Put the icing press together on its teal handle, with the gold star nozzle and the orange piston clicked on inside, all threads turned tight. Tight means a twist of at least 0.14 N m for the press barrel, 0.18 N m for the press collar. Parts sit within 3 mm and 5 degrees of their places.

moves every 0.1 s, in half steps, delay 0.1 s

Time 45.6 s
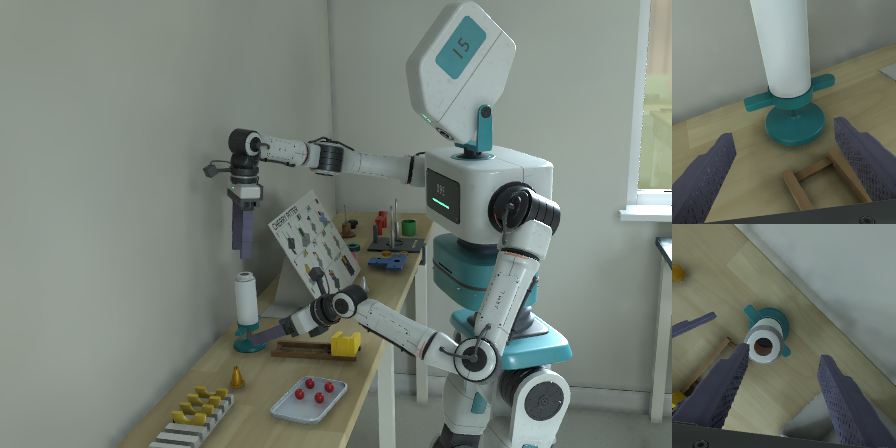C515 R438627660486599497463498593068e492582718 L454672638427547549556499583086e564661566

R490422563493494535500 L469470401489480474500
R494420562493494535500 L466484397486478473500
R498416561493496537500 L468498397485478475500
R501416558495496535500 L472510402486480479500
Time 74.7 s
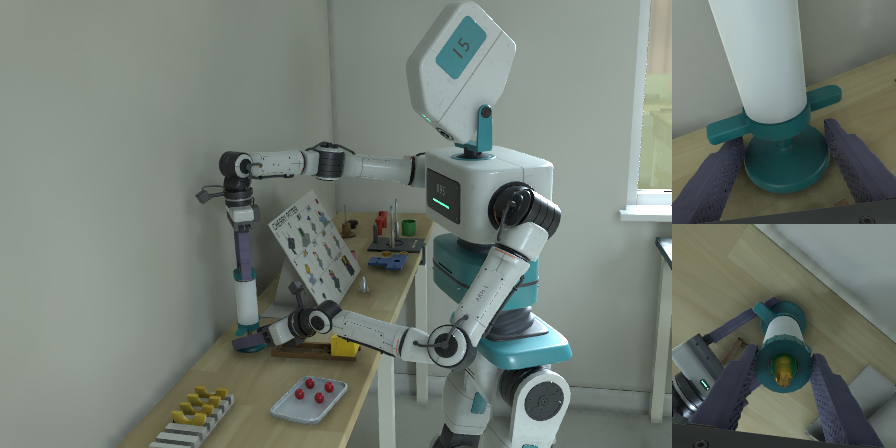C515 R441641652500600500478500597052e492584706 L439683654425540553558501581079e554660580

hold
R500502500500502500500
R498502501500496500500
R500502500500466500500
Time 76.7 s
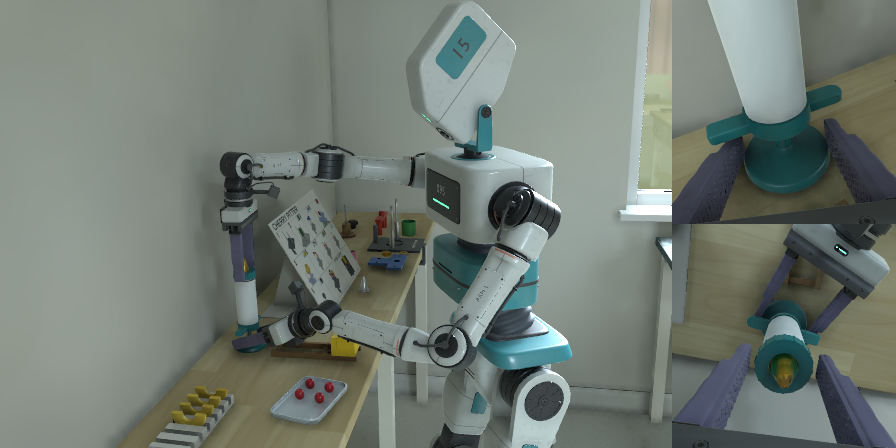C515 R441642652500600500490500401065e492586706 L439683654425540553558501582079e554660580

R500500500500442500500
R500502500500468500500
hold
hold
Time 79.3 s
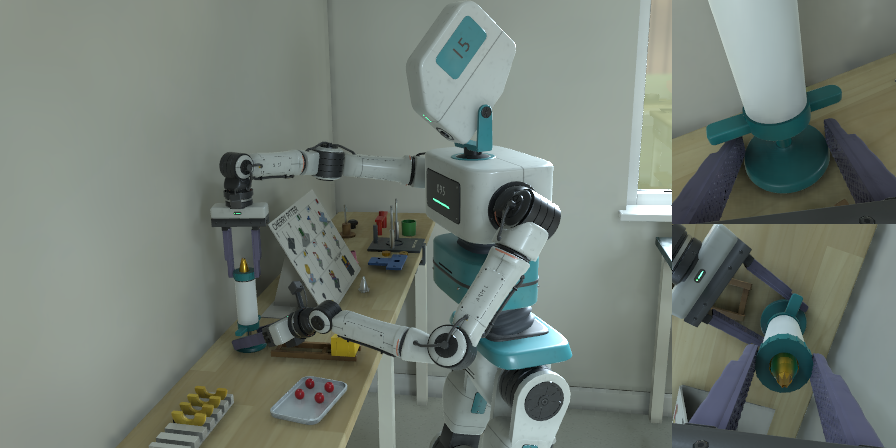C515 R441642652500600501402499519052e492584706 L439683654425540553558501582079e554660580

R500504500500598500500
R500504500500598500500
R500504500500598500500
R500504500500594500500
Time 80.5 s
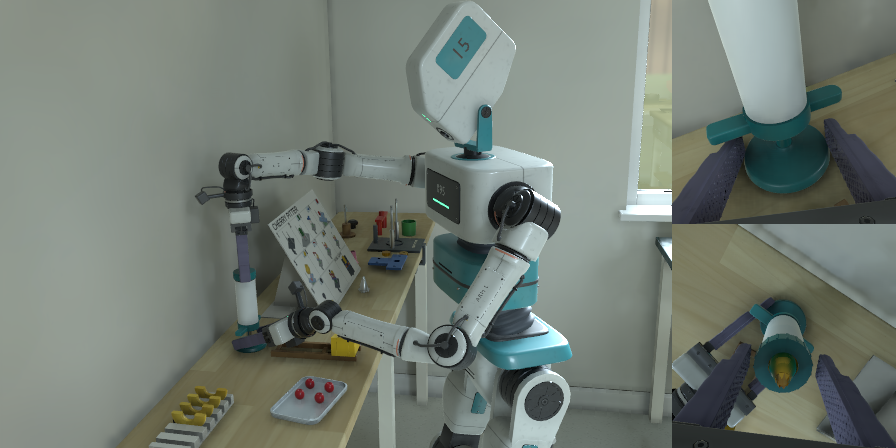C515 R441642653500600501481500598065e492584706 L439683654425540553558501582079e554660580

R499500498500414500500
R499500498500402500500
R500500500500396500500
R498502501500396500500
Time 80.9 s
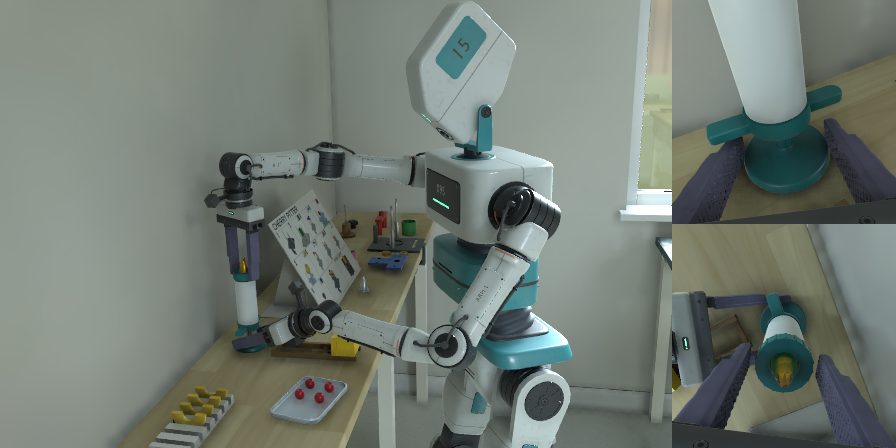C515 R441642652500600501424499565065e492584706 L439683654425540553558501582079e554660580

R498502501500398500500
R500502500500398500500
R500500500500396500500
R498500501499396498500
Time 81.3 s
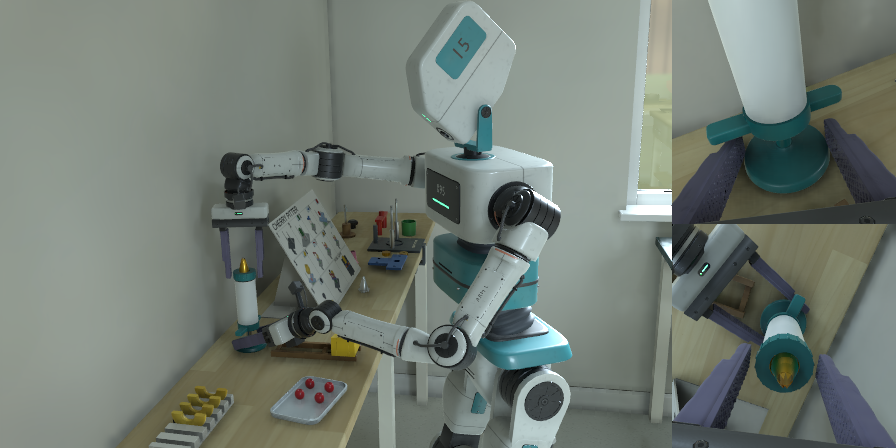C515 R441642652499600500400499502065e492585707 L439683654425540553558501582079e554660580

R498500501499396498500
R499500498500396500500
R500500500501398502500
R498502501500398500500
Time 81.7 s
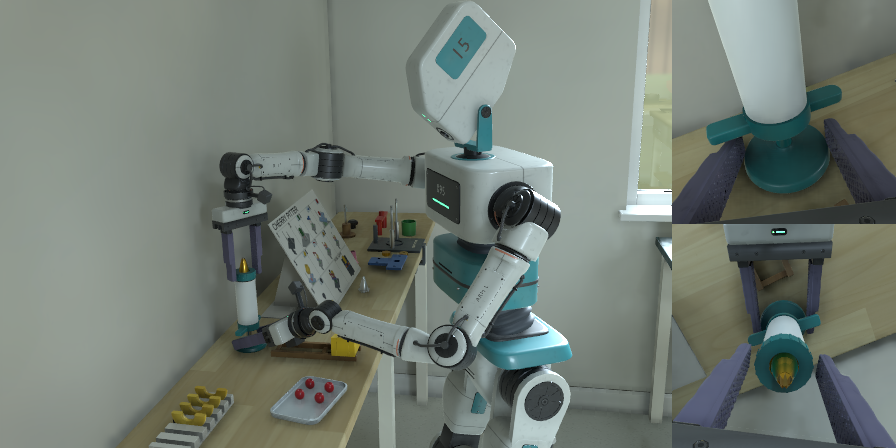C515 R441642652500600500428500430065e492585706 L439683654425540553558501582079e554660580

R498502501500396500500
R499500498500400500500
R500500500500418500500
R500500500500440500500
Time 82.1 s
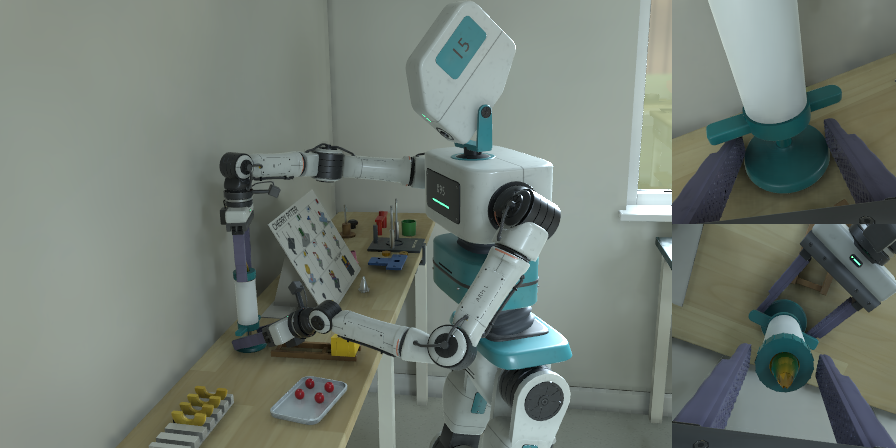C515 R441642652500600499505499400065e492586707 L439683654425540553558501582079e554660580

R500500500500468500500
hold
hold
R498502501502500499471
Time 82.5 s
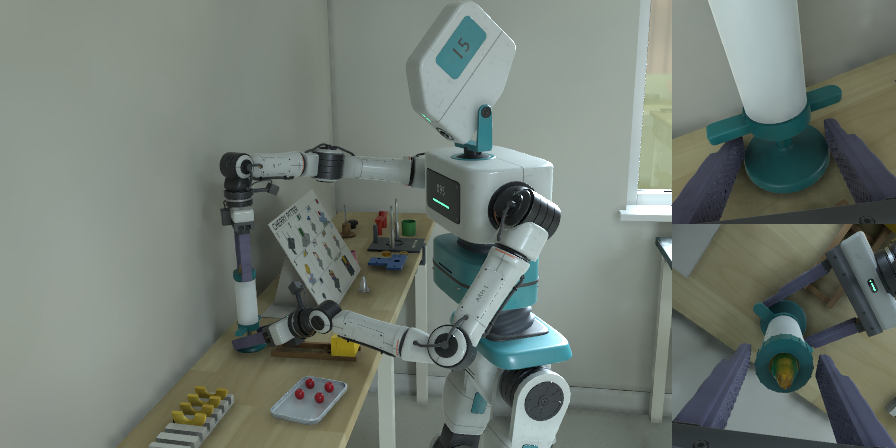C515 R441642652500600499526499403065e492586707 L439683654425540553558501582079e554660580

hold
hold
R500500500
hold
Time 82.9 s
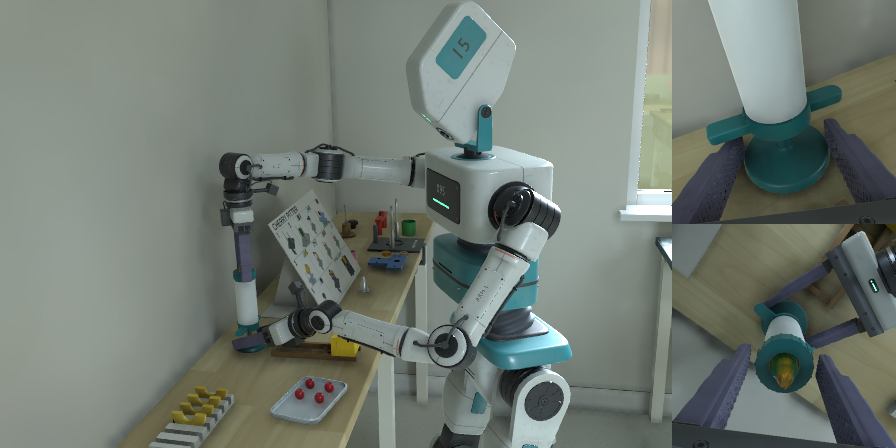C515 R441642653500600500526500403054e492586706 L439683654425540553558501582079e554660580

hold
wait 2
R500502500500518500500
R500502500498538501500
R498502501498564501500
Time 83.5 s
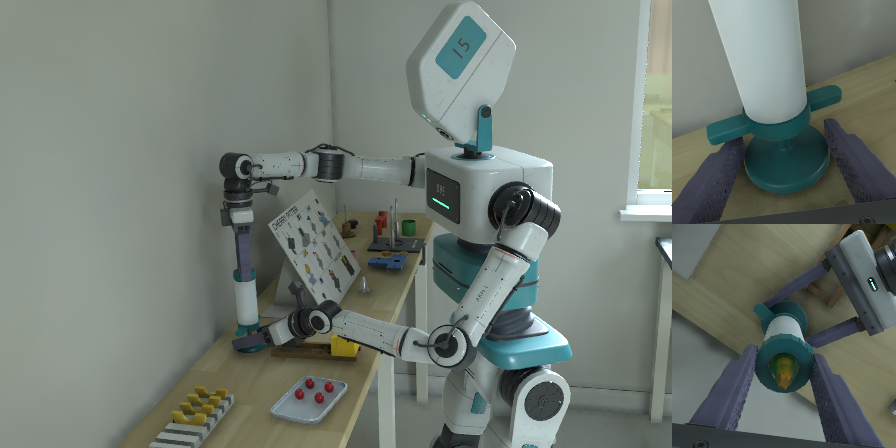C515 R441642652500600500520500402052e492586706 L439683654425540553558501582078e554660580

R498504501500586500500
R498504501500598500500
R498504501498600501500
R498504501500600500500
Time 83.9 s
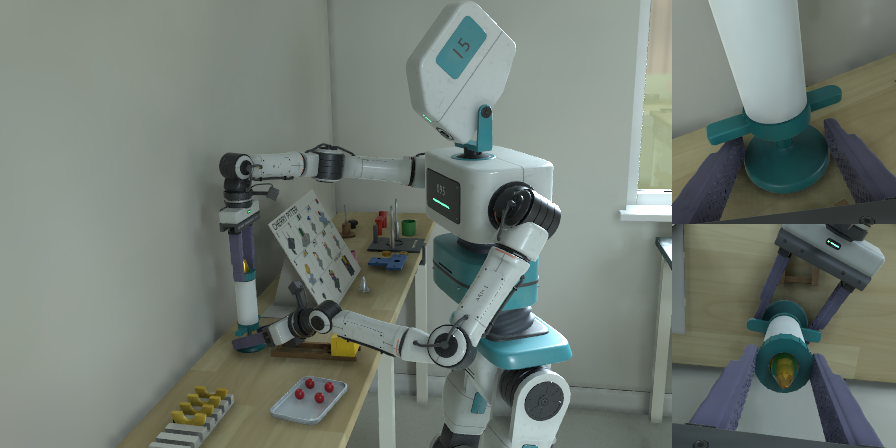C515 R441642652500600500462500408052e492586706 L439683654425540553558501581078e554660580

R498504501500600500500
R500504500501600502500
R498504501501600502500
R498504501500600500500
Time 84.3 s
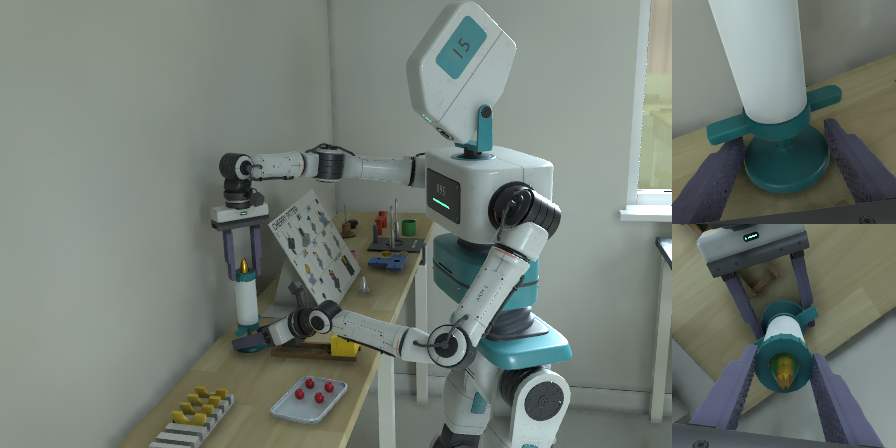C515 R441642652500600500409500459052e492585706 L439683654425540553558501581078e554660580

R498504501500600500500
R500504500501600502500
R498504501500598500500
R498504501500590500500
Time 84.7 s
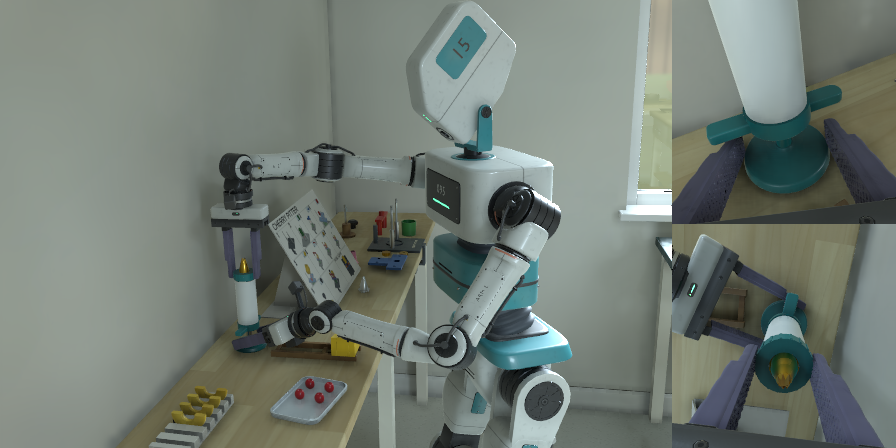C515 R441642652500600500406500534052e492585706 L439683654425540553558501581078e554660580

R500504500501580502500
R498502501500562500500
R498502501500546500500
R500502500500532500500
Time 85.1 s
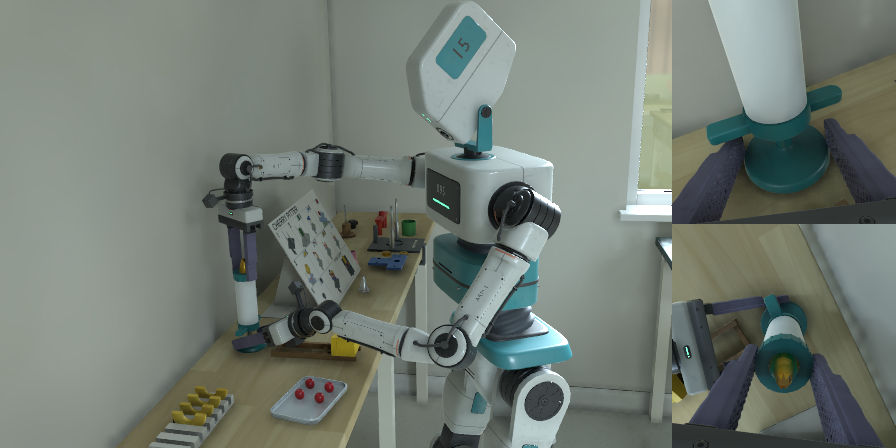C515 R441642652500600500437500578052e492585706 L439683654425540553558501581078e554660580

R498502501500524500500
R498502501500516500500
hold
hold
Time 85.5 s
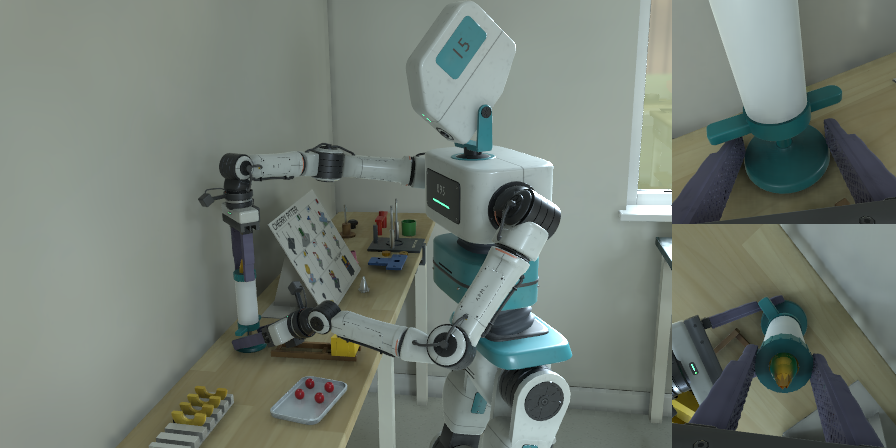C515 R441642652500600500455500589052e492585706 L439683654426540554559500581078e553659579

L500500500500500500500
hold
hold
hold
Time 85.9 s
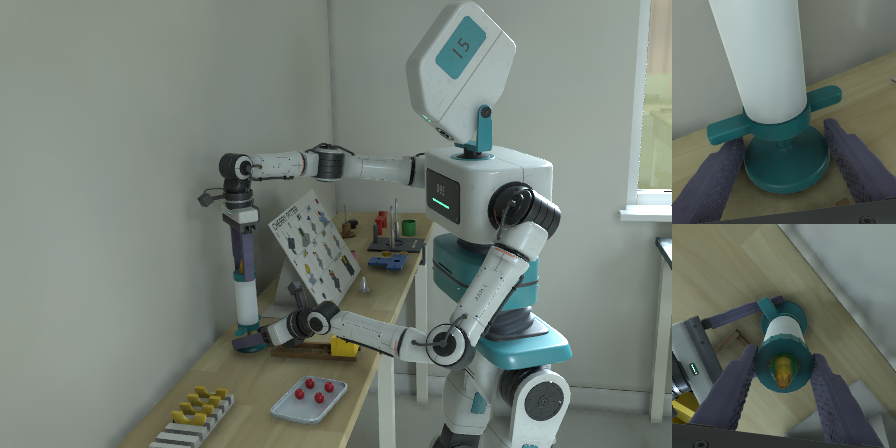C515 R441642652500600500456500590052e492585706 L439683654426540555560501580078e553658578

L500500500500500500500
hold
hold
hold
R500502500502502499519 L500500500500500500525
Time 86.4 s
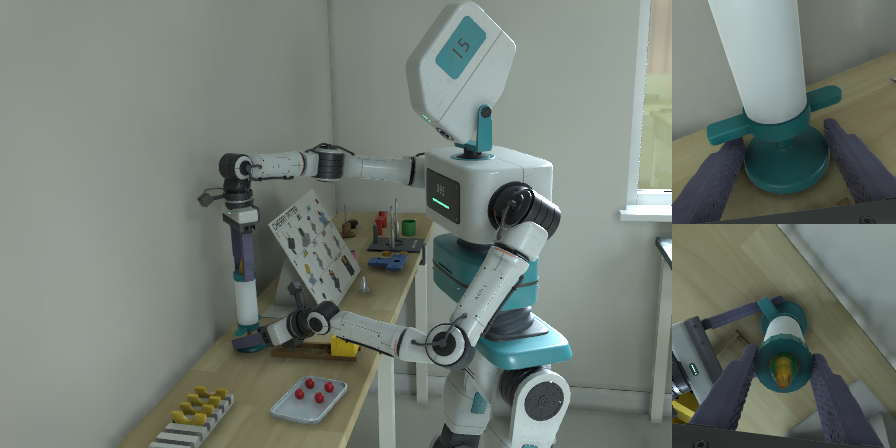C515 R441642652500600500456500590052e492585706 L439683654427540555560501580078e553658578

hold
R499502502
L500500500500498500500
hold
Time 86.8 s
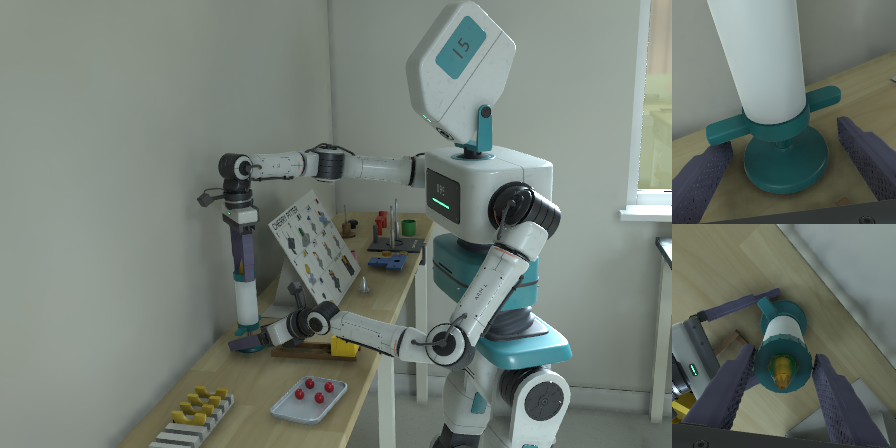C515 R441643653501600500457500590068e492585706 L439683654427540555560501580103e553658578

hold
hold
hold
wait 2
R502500499
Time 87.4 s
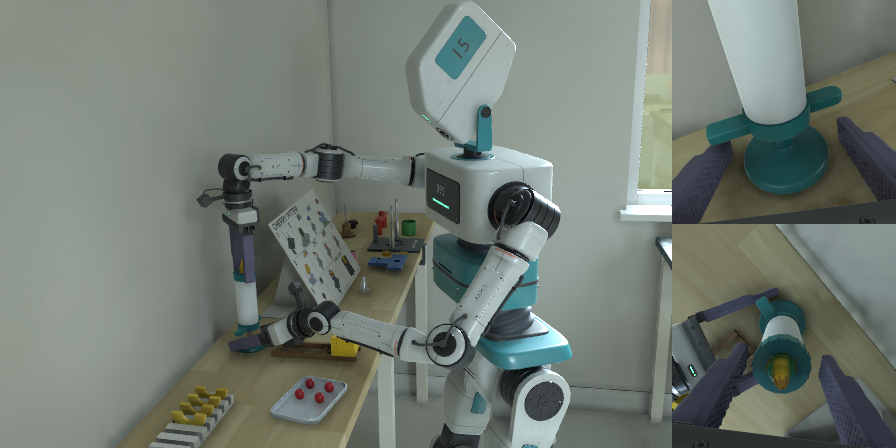C515 R440643653501600501457500590071e492585706 L439683654426540555560501580103e553659578

hold
hold
R499494498 L503500497
R499472498 L519494485499496498500
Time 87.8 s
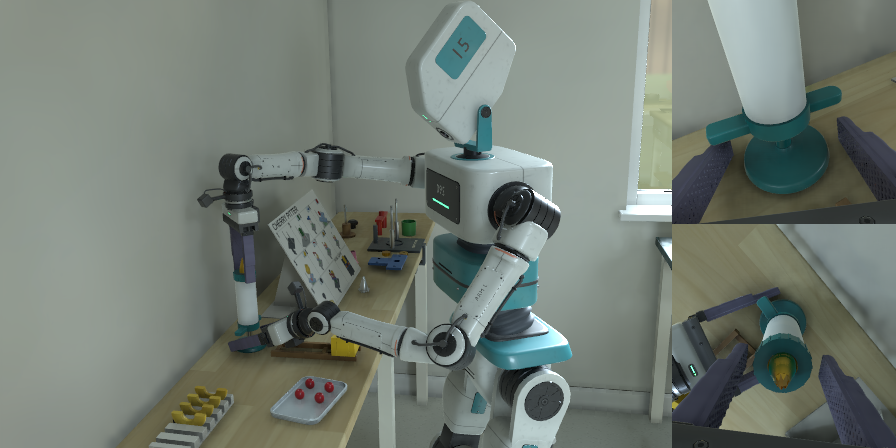C515 R441643653501600501457500590071e492585706 L439683654426540555560501580103e553659578

R502444499499500502500 L538484471499494498500
R502420499499504504500 L557472458
R502408501498510507500 L566464451499500498500
R509416504492520517500 L552454455501498489500
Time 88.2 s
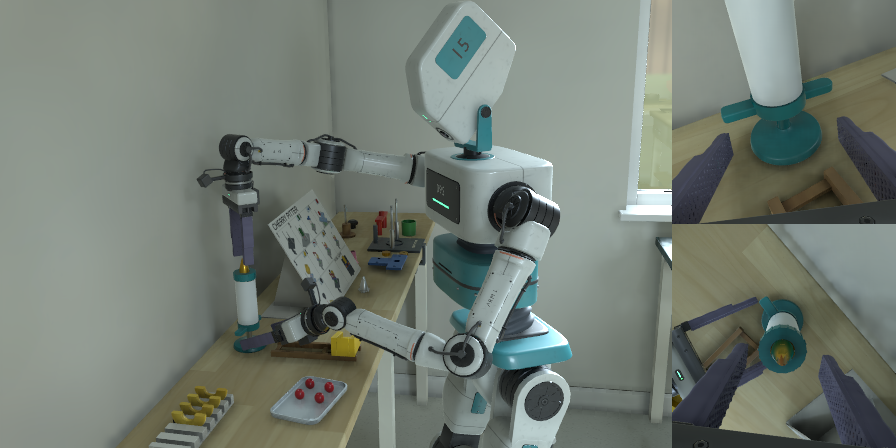C515 R441629653498600500459499591071e493580705 L449678647425541553558500582103e561662574

R515430510486532526500 L535448462503494479500
R524442521481540530500 L529442469501490467500
R533450524477542531500 L530438473501484458500
R541456530475540529500 L542440479501482456500
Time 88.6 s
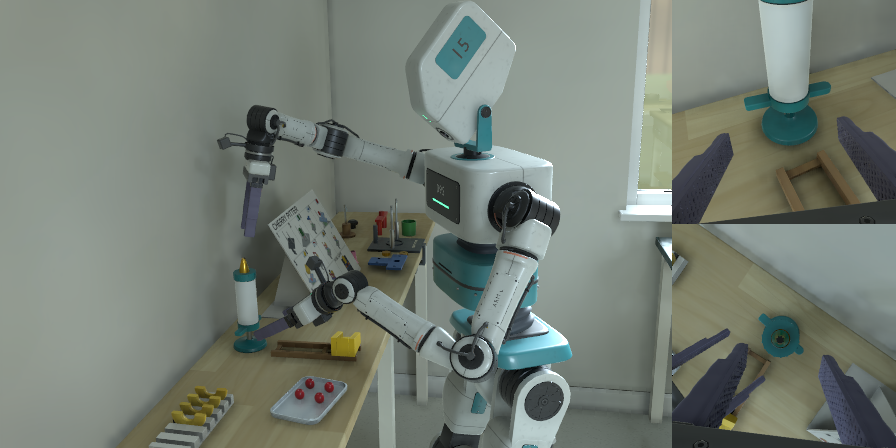C515 R445614655477597492483504598071e495572720 L457667639431554549552489585103e562660567

R547462537472538528500 L554448484499482457500
R555468543470538527500 L553460488499484465500
R558474547469536525500 L545472492498488476500
R553484542474528519500 L528486497498494486500
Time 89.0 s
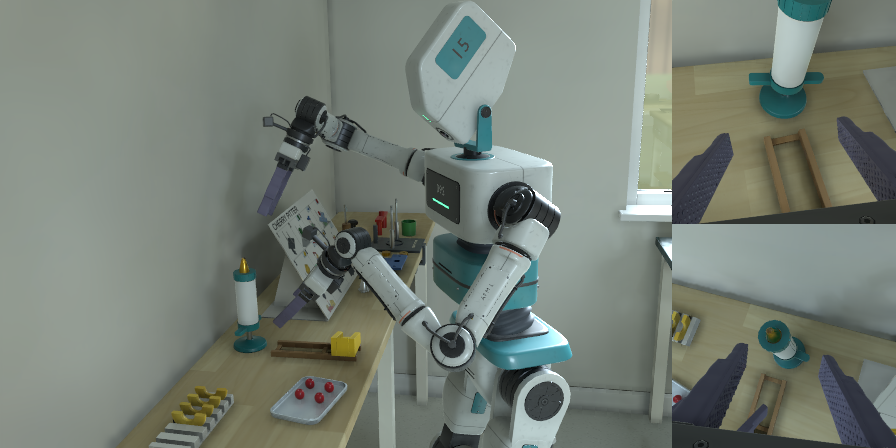C515 R454606663455587483506522597071e502571744 L467657635442570541537477590103e552654568

R542492532480520511500
R524498519491510505500 L498500501499500498500
hold
hold
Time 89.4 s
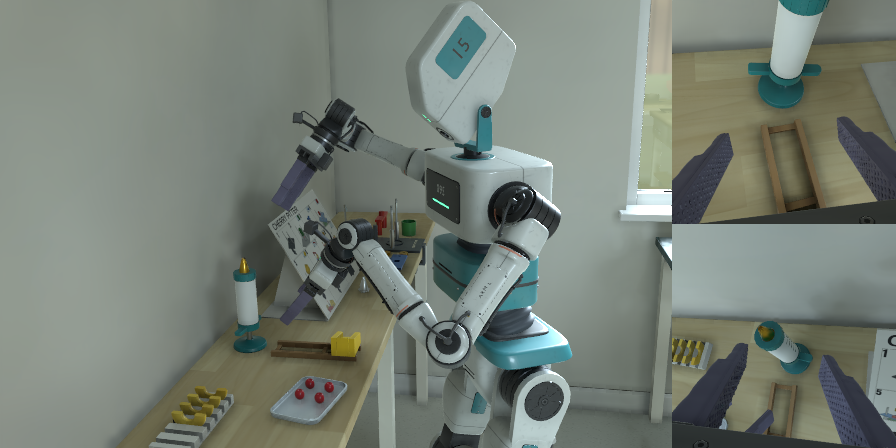C515 R463604670442578478518538591071e508573756 L470656635445574539533476591103e550653569

hold
hold
hold
hold
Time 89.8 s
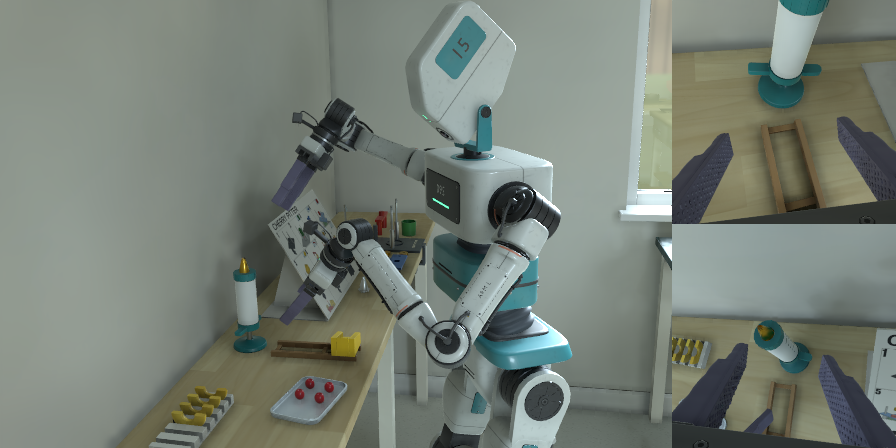C515 R463604670442579479518538591071e508573756 L470656635446574539533476591103e550653569

hold
hold
hold
hold
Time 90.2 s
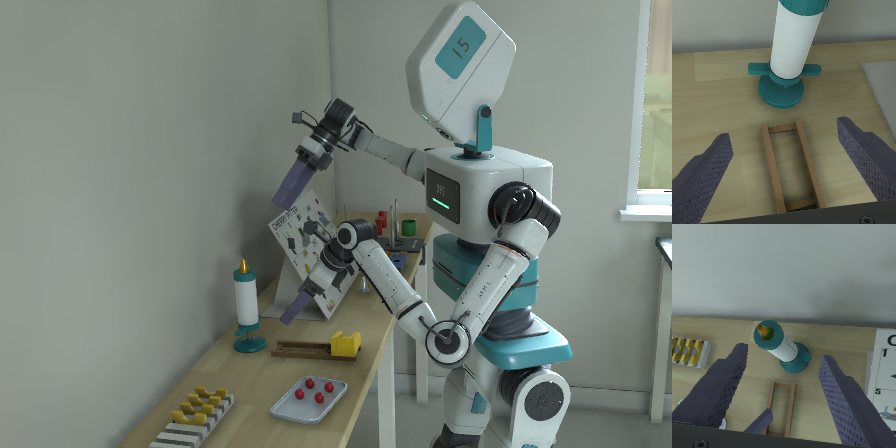C515 R463604670442579479518538591071e508573756 L470656635446574539533476591103e550653569

done
